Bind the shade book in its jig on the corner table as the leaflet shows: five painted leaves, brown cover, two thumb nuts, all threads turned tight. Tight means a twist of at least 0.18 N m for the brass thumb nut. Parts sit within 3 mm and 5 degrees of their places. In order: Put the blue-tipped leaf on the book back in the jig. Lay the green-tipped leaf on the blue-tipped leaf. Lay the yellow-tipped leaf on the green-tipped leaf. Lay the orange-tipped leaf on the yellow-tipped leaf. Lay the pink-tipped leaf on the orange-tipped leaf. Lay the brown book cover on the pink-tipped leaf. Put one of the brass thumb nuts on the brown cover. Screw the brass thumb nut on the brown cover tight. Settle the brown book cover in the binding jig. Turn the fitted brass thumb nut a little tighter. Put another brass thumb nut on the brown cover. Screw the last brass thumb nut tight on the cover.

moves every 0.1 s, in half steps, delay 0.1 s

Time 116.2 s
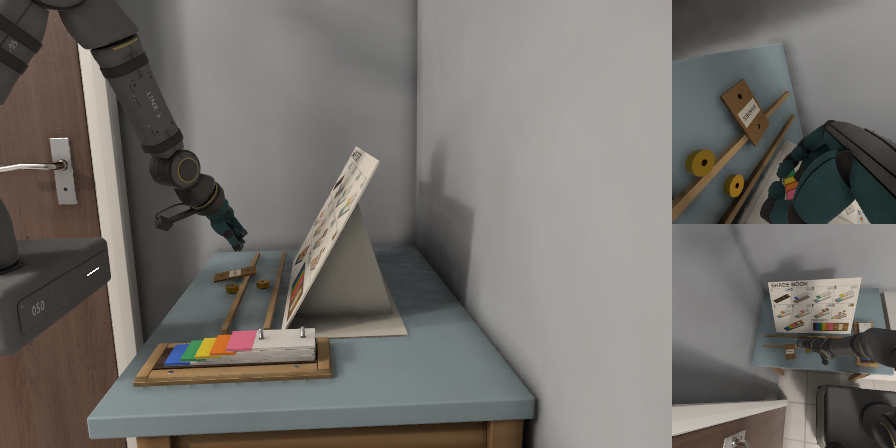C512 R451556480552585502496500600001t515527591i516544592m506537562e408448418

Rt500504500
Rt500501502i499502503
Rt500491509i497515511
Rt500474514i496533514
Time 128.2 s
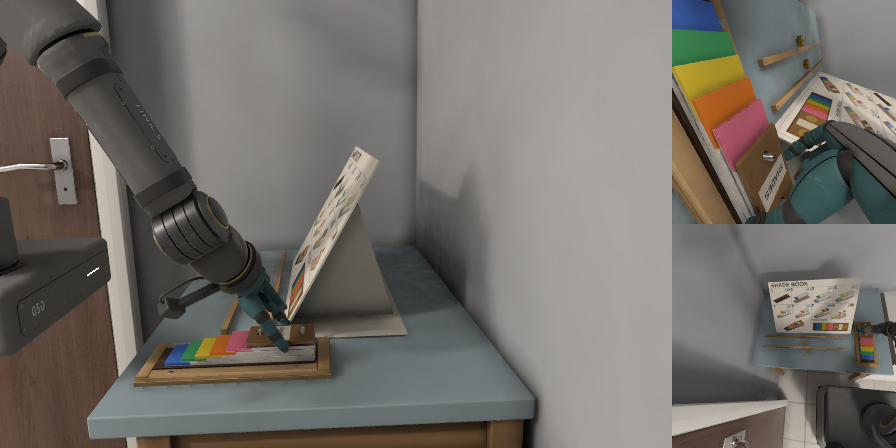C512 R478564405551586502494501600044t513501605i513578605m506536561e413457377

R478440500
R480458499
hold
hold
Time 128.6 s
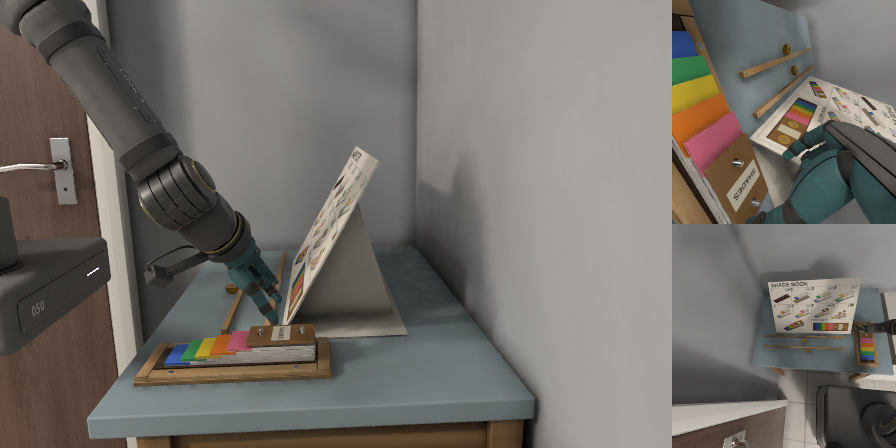C512 R474555405551586502494501600044t513501605i513578605m506536562e407451381

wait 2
Ri500501500m500500501
Rt500498500i502504500m499501510
Rt500494500i504508500m499508527
Rt500490499i505509499m499532540
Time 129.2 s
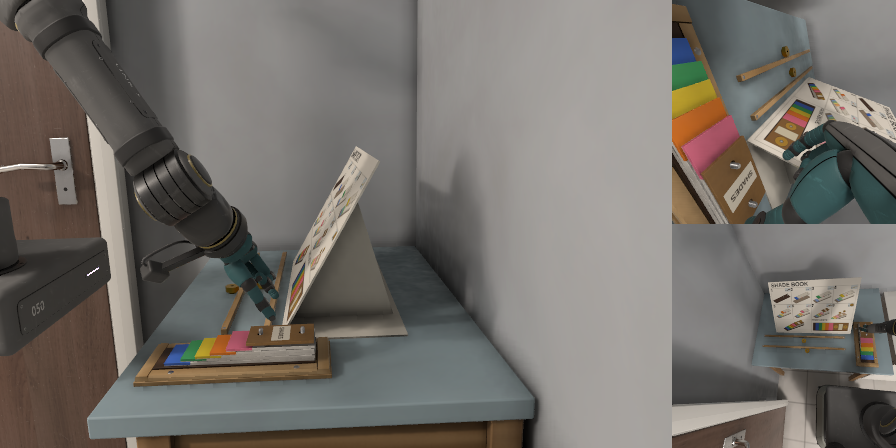C512 R474555405551586503494501600046t513500605i514580605m505536567e407451381

Rt500491499i506507499m501551533
Ri504504499m501541518
Rm501526502
Rm500511499
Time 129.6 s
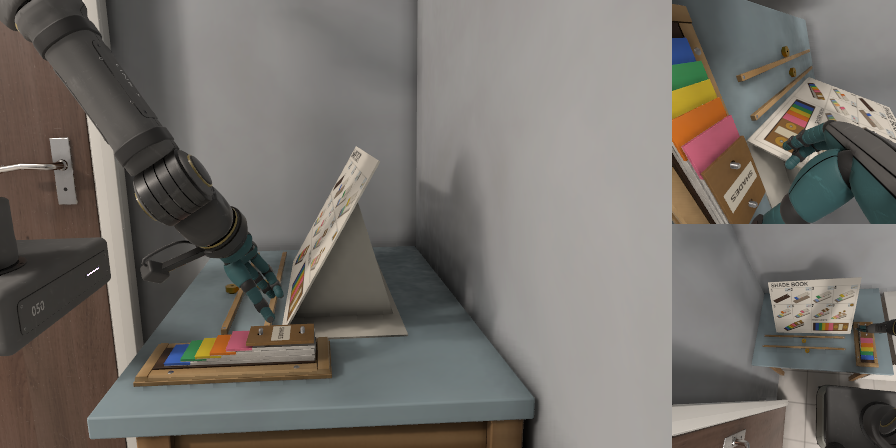C512 R474555405551586503494501600081t513490603i520589604m505581606e407451381

hold
hold
R499498513505506496500t500505501i500496501m500497500
R497498531512514493500t500511501i500491501m500491500
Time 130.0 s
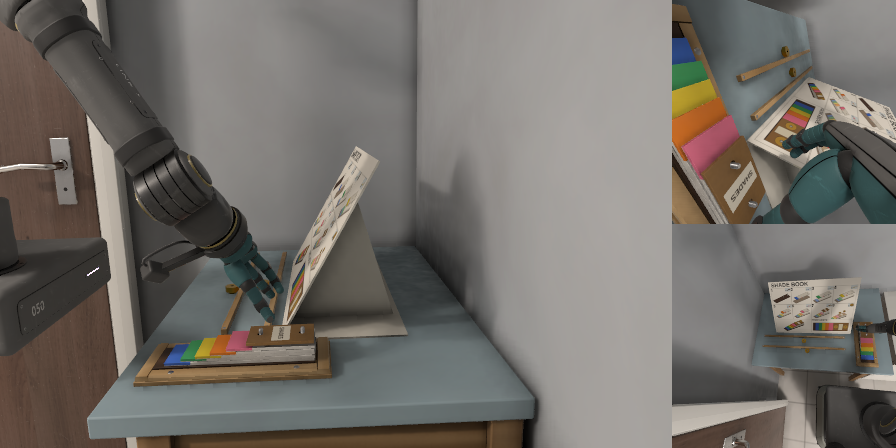C512 R474555405551586503494501600081t513490603i520589604m505589605e407451381

R492496552521524488500t500515501i500486501m500487500
R489498566525530486500t500513500i500488500m500487500
R486498580527532486500t500511500i500489500m500488500
R484498594525534486500t500505500i500490500m500489500
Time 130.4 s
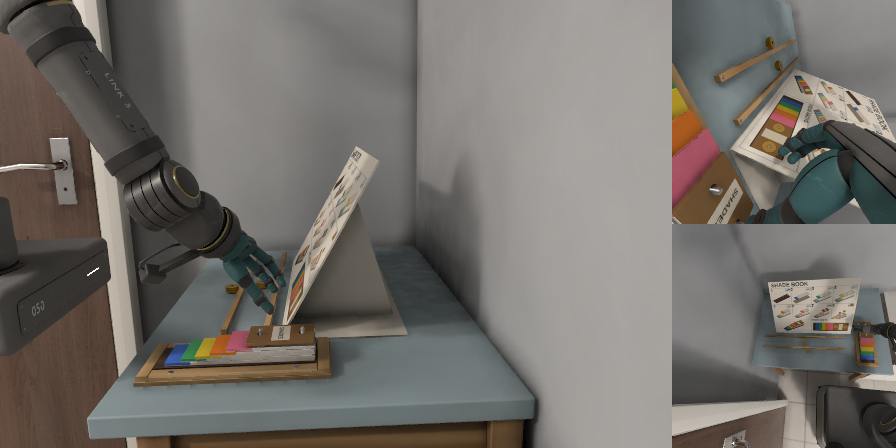C512 R473554413557582505507489599057t513505605i520574606m505575605e406451378

R482500611515528494500t500507500i500496500m500495500
R482502627504522505500i500496500m500495500
R479504636492516514500t500505500i500499500m500499500
R478504639488512519500t500501500i500498500m500498500
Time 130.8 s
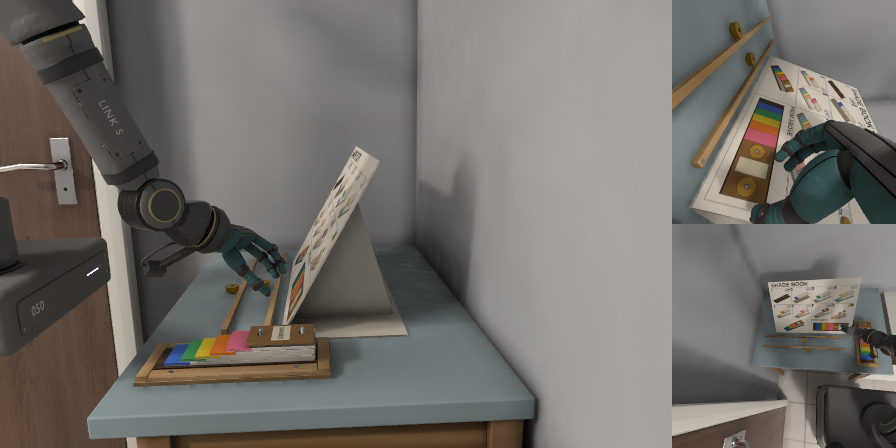C512 R471554432559580502522481596043t513512605i520567606m505567605e410451385

R475504638484508525500t500503500i500498500m500498500
R474506634480506533500t500499500i500499500m500499500
R470506623478504538500
R466508613480500542500t500499500
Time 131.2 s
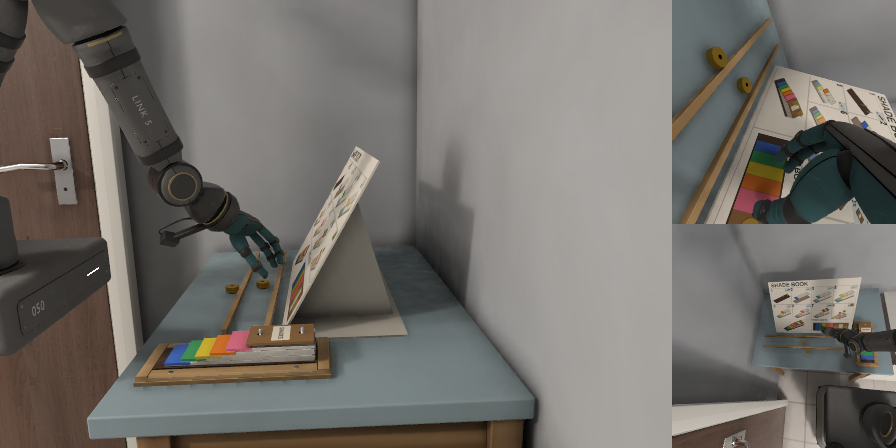C512 R466556455546588491528495596039t513514605i520566606m505565605e411448404

R464508603482496543500
R463508593485492544500
R463510572491482540500
R465510548500472534500
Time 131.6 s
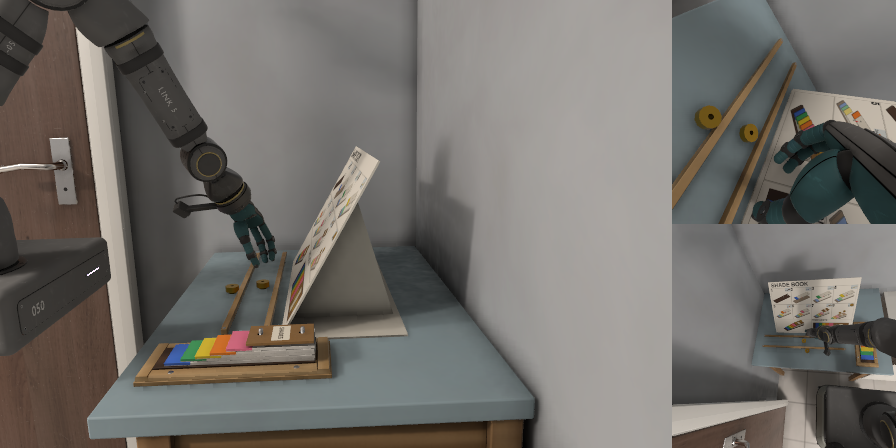C512 R459558472524595482525512596040t513513605i520566606m505565605e411450417

R471510524509464529500
R475508512516462524500
R477506507519460523500
R476506505519462521500
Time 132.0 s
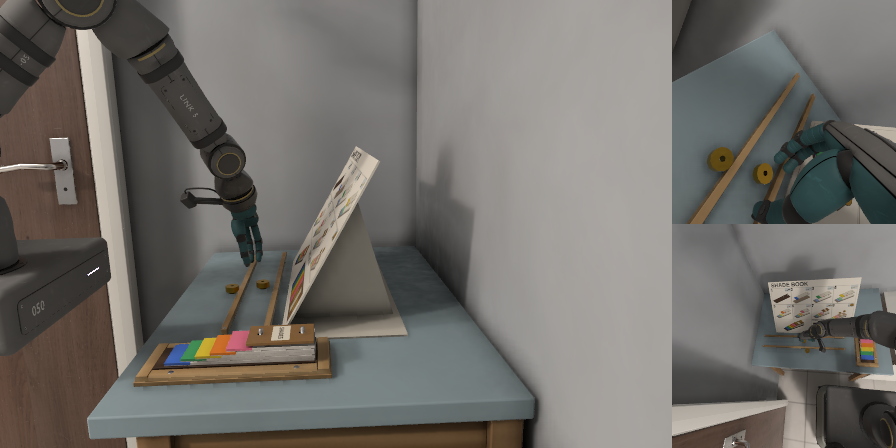C512 R453560477510599489503511599040t513513605i520566606m505565605e421457408

R480506503518466519500
R484504502514474514500
R489504500508484510500
R496500500504492505500
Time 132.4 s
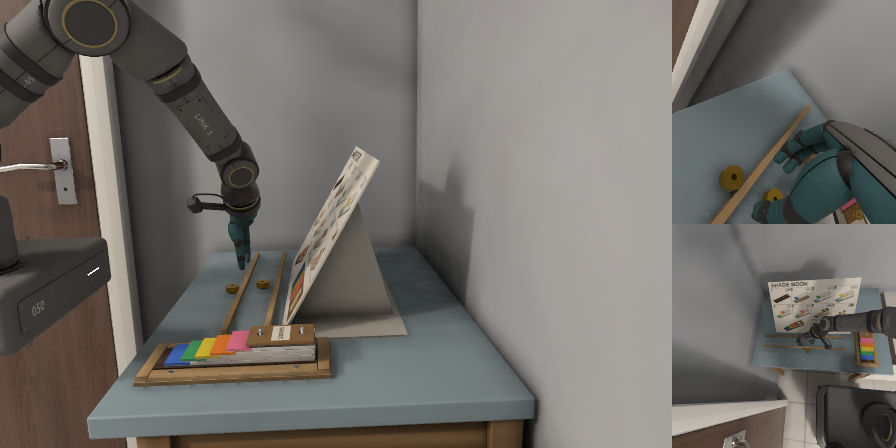C512 R450561478501600499484501599040t513513605i520566606m505565605e427464400

hold
hold
hold
hold
R501500497
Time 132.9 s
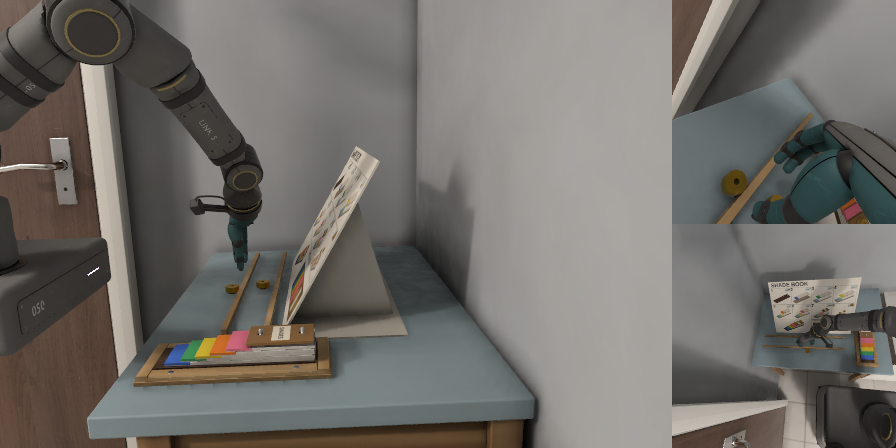C512 R449561478500600500482500598040t513513605i520566606m505565605e427465400

R500500496
hold
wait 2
R486514497
R474530495
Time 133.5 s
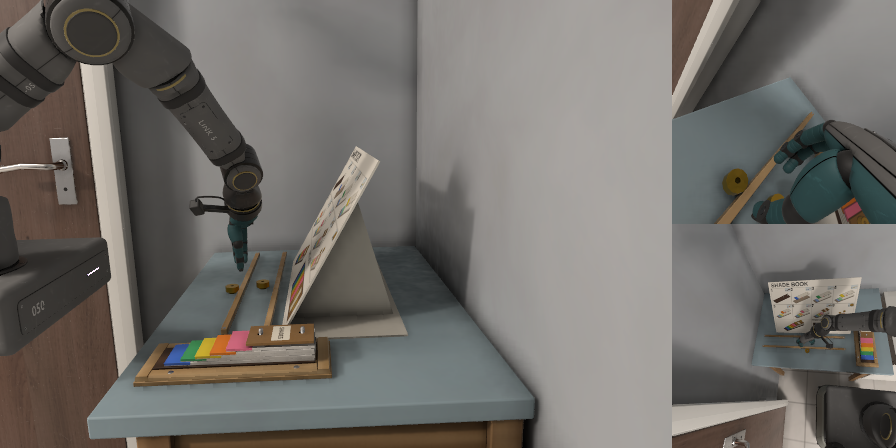C512 R449561478500600500482500598040t513513605i520566606m505565605e427465400

R470546494
R476552494
R486550497
R493542498
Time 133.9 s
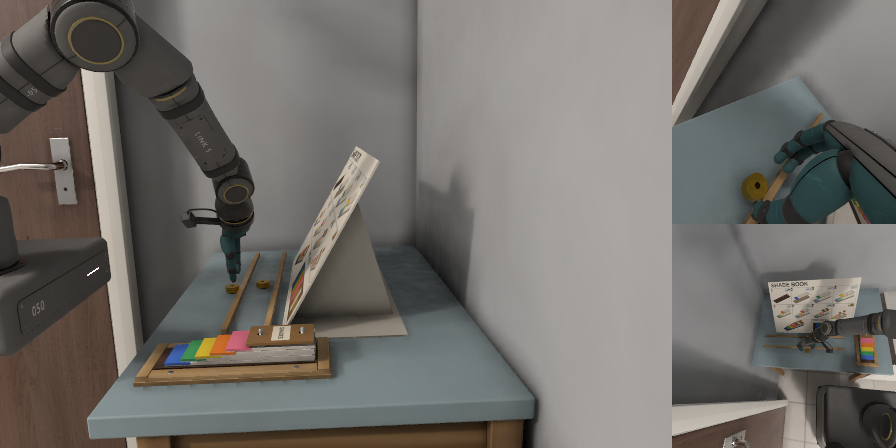C512 R445569477500600500482500598040t513513605i520566606m505565605e430469400

R497526499
hold
hold
R502500499
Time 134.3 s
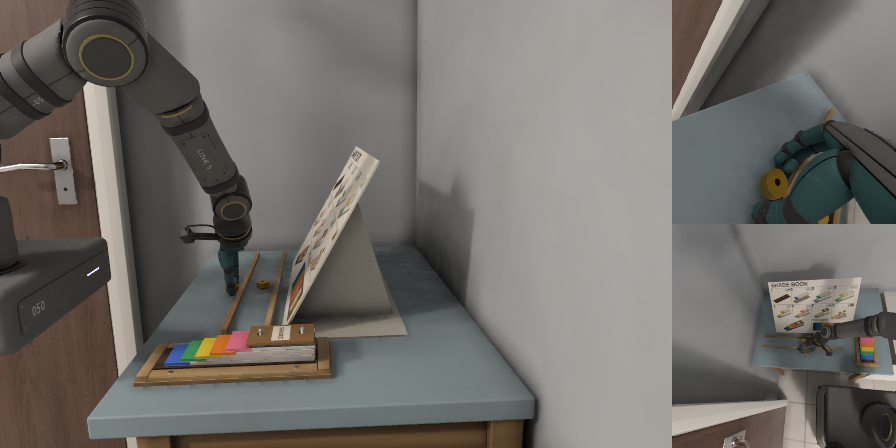C512 R444573477500600500482500598040t513513605i520566606m505565605e431471400

hold
hold
Rt500503500i500497500m500497500
Rt500505500i500494500m500495500
Rt500505500
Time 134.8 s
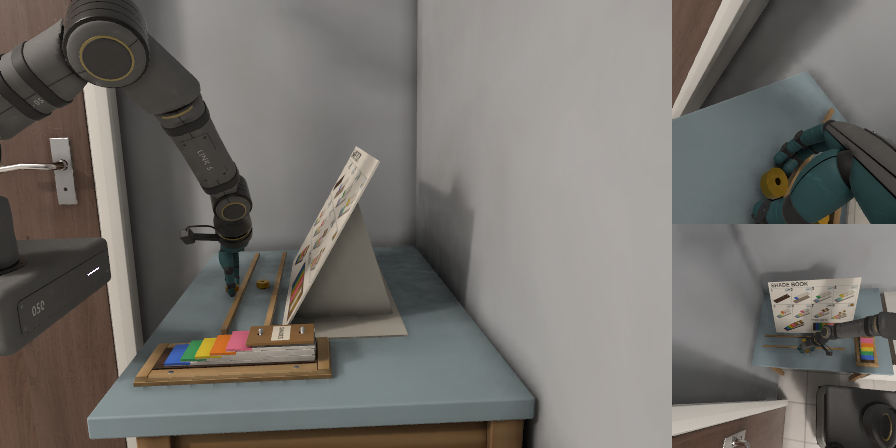C512 R445573477500600500482500598036t513515605i520563606m505563605e431472400

Rt500505500i500494500m500495500
Rt500504500i500494500m500495500
Rt500504500i500494500m500495500
Rt500504500i500494500m500495500
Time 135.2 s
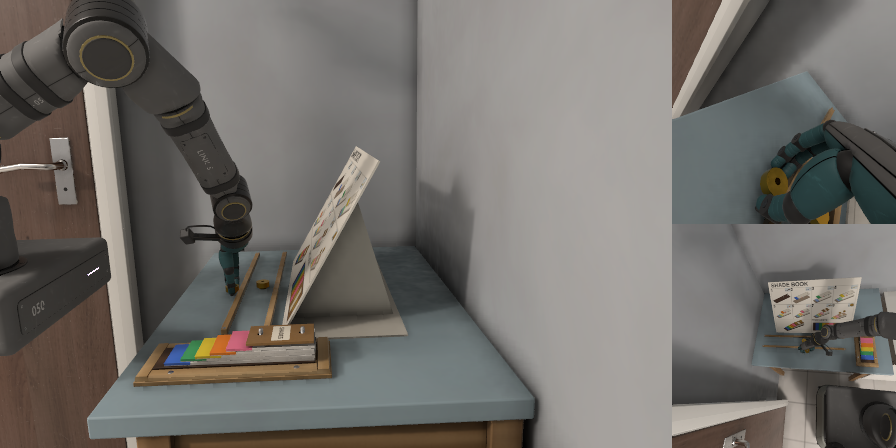C512 R445573477500600500482500598024t513520605i520556606m505557605e431472400

Rt500505500i500494500m500495500
Rt499500500i500499500m500495500
Rt500503499i500497499m500499500
Rt500508498i499495498m500498499
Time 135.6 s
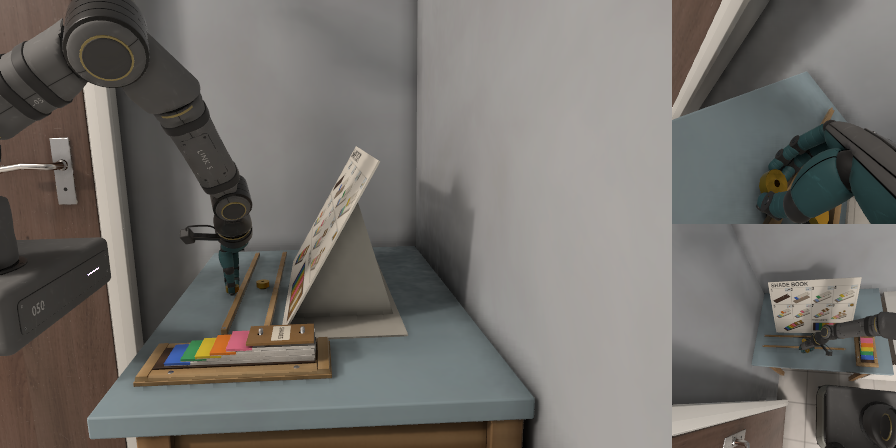C512 R445573477500600500482500598021t513520605i520554606m505554606e431472400

Rt501511497i499494498m500498498
R499496498
R499476498t501510498m500496499
R499452498t501510498i499494499m500496499
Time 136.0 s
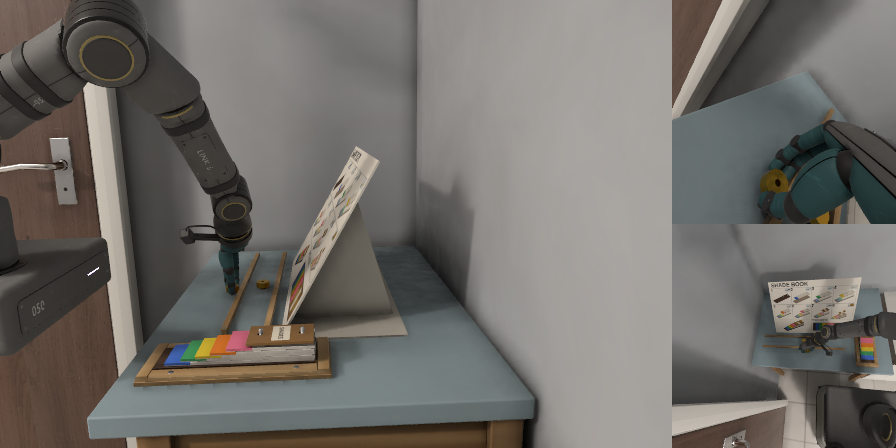C512 R444573477500600500482500598019t513522604i520553606m505554605e431471400

R502430493500498500500e469450492
R506422483500496500500i499493498e464446484
R518432451500486500500m500495498e469460463
R532450415500476500500t501511497e475480441
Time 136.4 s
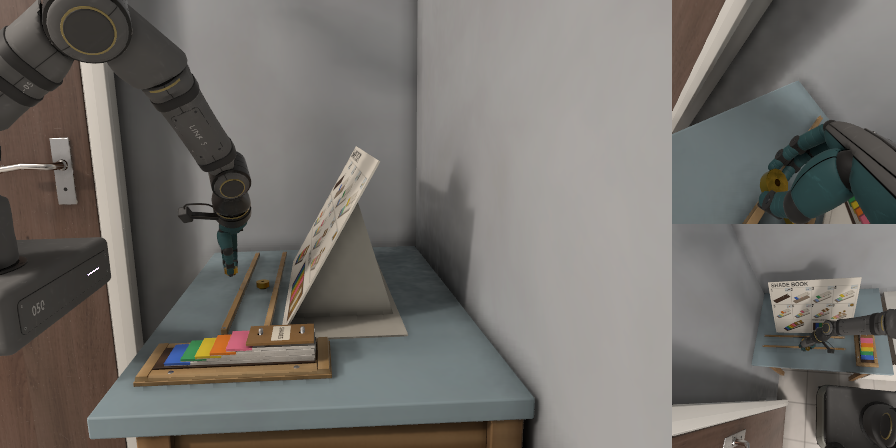C512 R445561475500600500480500598019t513522604i520553606m505554605e426463397

R542468386500468500500t502513497
R547478375501466502500i498493498m500495498
R547482371501464502500
R549486370500464500500
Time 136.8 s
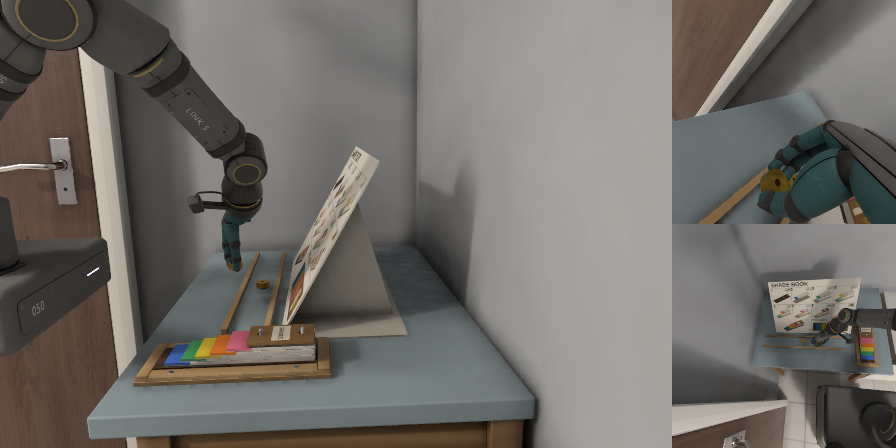C512 R452556455500600501462500592018t513522605i520553606m505554605e423463385

R552488371498462501500
R554494371498460501500
R556498372498458501500
R559502373500458500500
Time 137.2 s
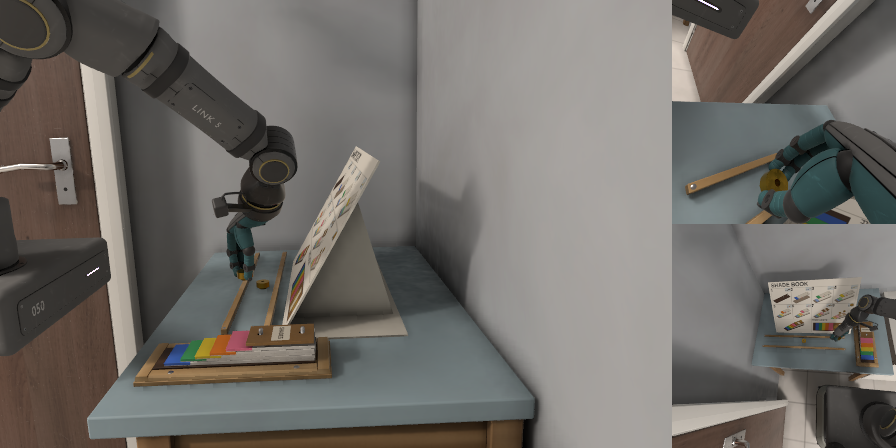C512 R461554434500600501442500582019t513522605i520553606m505554605e422467378

R559504375498460501500
R558504382498462501500
R549504398498466501500
R538504419498472501500
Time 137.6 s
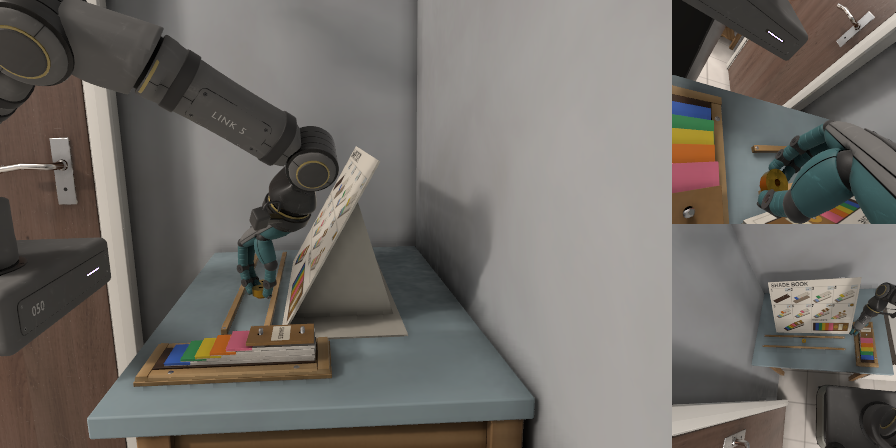C512 R470555414500600501426499567018t513522605i520553606m505554605e426474376

R524504450
hold
hold
hold
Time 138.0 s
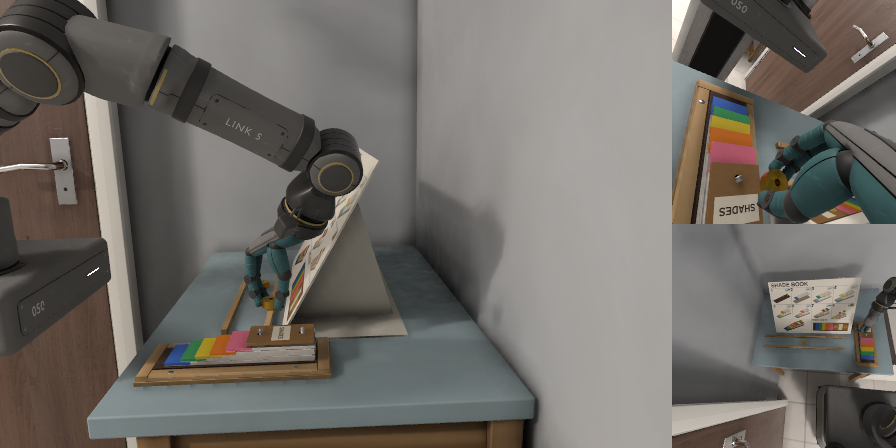C512 R473555408500600500421500561018t513522605i520553606m505554605e427477376

R495502498499508498500
R487504494499518498500
R477506491500532500500
R470508490500540500500
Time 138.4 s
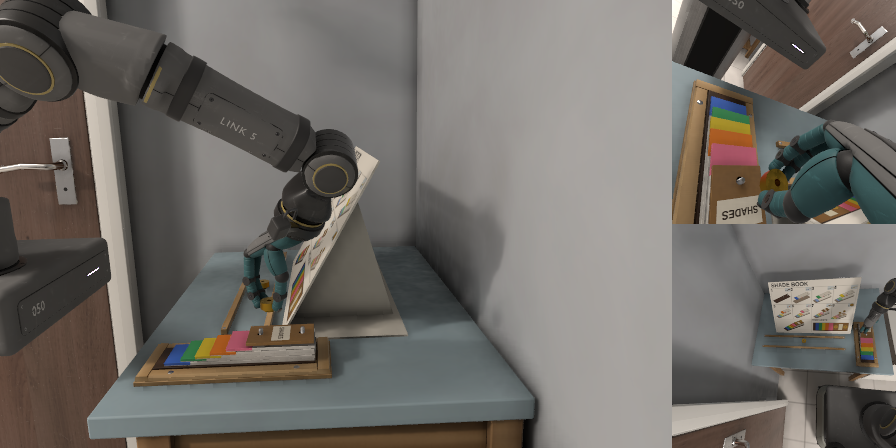C512 R472556408500600500426500568018t513522605i520553606m505554605e425475374

R469510491500544500500
R466510489500546500500
R466510489502546499500t500513497
R468510489502546499500
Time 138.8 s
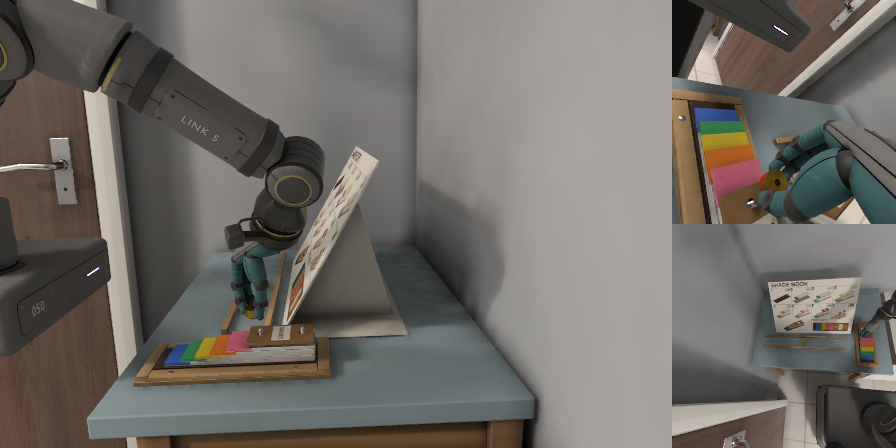C512 R466558406500600500446501584018t513522605i520553606m505554605e419470368

R470510490500544500500
R475512490501538502500
R483520494501528502500
R492526495
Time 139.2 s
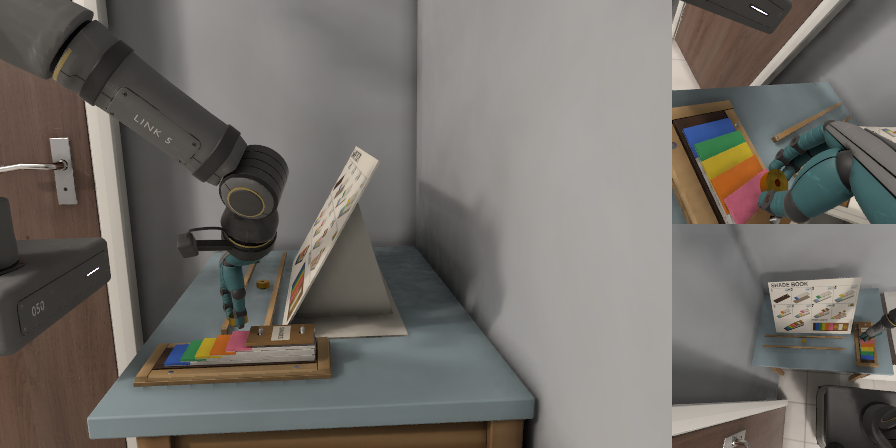C512 R462560404500600500467500594018t513522605i520553606m505554605e413467365

R500524496500506500500
R507518497
hold
R508504499
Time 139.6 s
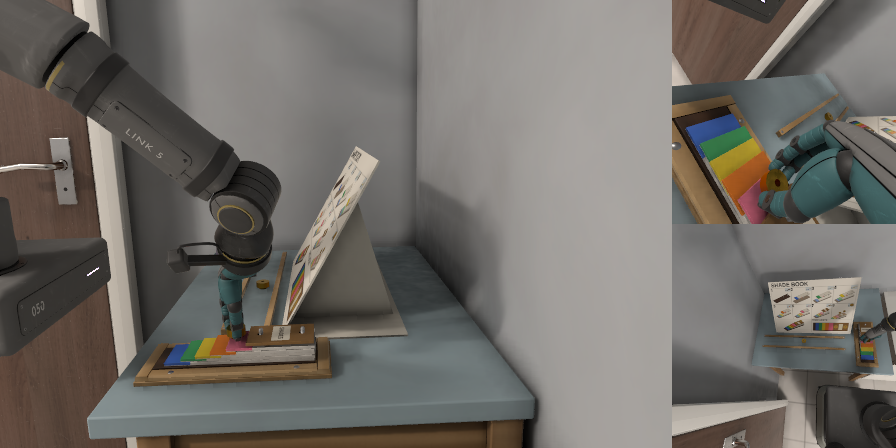C512 R462564404500600500470500595018t513522605i520553606m505554605e414469364

R506500500
R506500500
hold
hold
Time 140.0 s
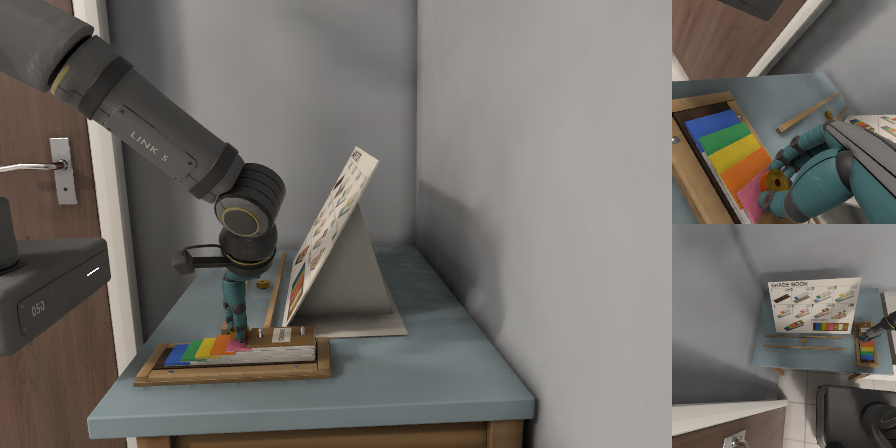C512 R463564404500600500470500595018t513522605i520553606m505554605e414469364

R502498499
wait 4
R500486500500494500500
R500474500500486500500
R505464502500474500500
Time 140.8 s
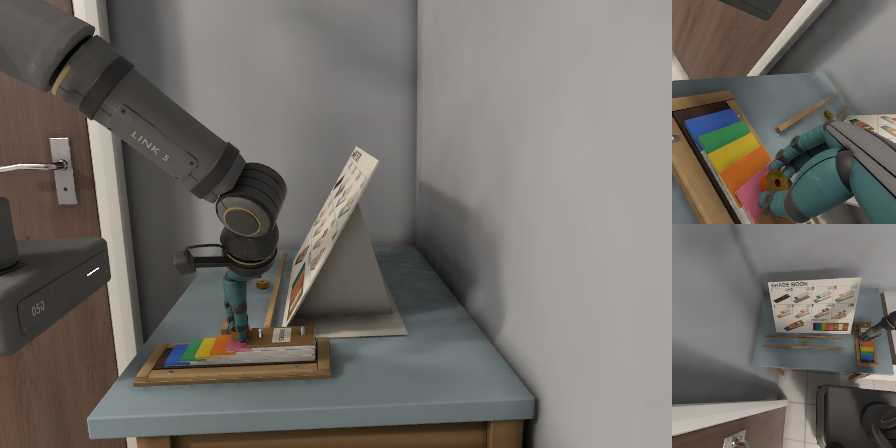C512 R463563404500600500468500595018t513522605i520553606m505554605e414469365

R510466505500466500500
R518474508500460500500
R525484510500458500500
R528488513500458500500
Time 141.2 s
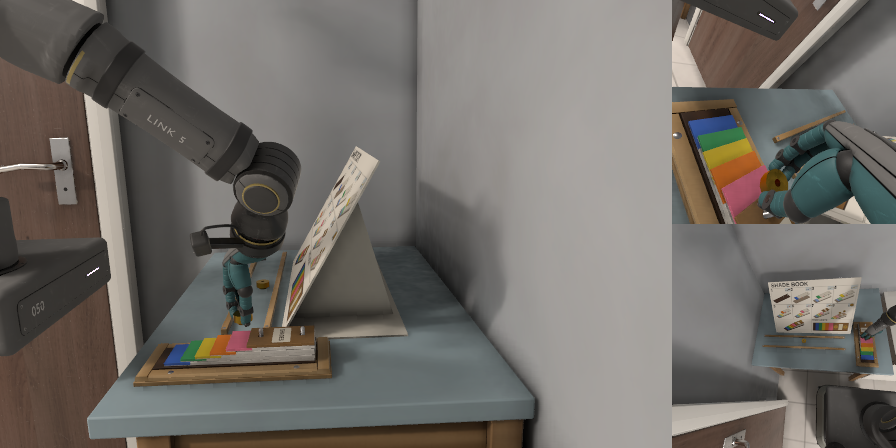C512 R465558405500600500451500587018t513522605i520553606m505554605e418470368

R531492514500458500500
R530492512500460500500
R530492512500460500500
R525492510500466500500
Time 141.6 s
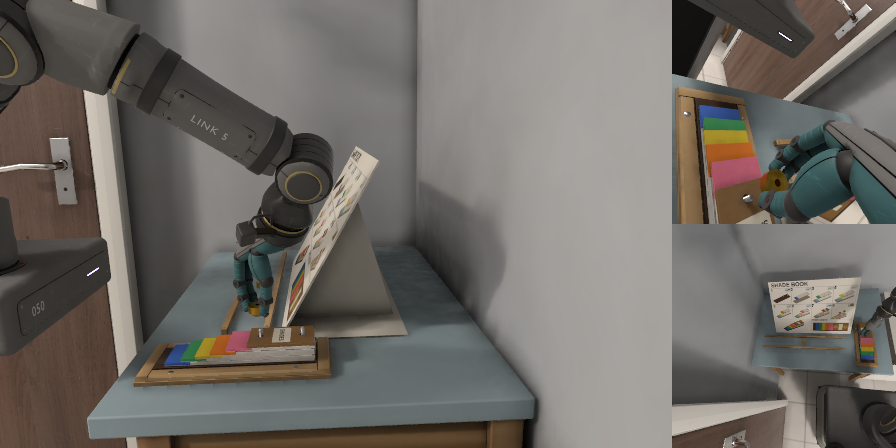C512 R470556407500600500431500572018t513522605i520553606m505554605e424475373

R520494507500472500500
R510496505
hold
hold
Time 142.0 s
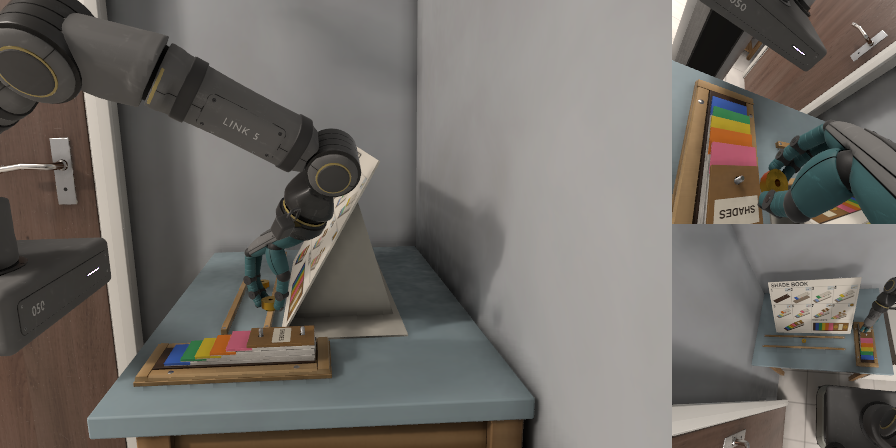C512 R473555408500600500421500561018t513522605i520553606m505554605e427477376

hold
R491506486
R479514474
R477518472
